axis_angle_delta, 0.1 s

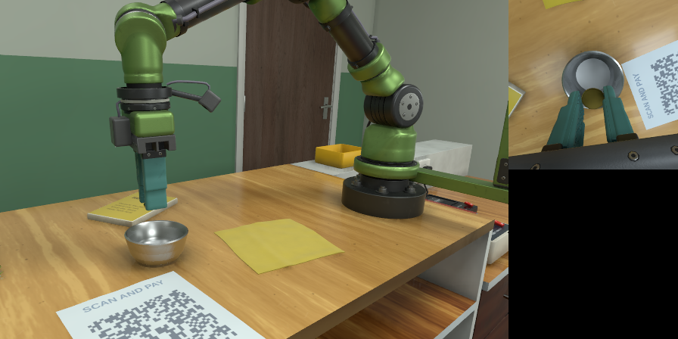R 502 -62 94, -4 1 -100, 21 98 0, 26. Camera 731 423 264, -63 -74 -24, -76 65 3

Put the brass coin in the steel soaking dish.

position: -0.1 0.0 -2.0; rotation: 0.31 0.83 -0.47 0.1; gripper: 0.0
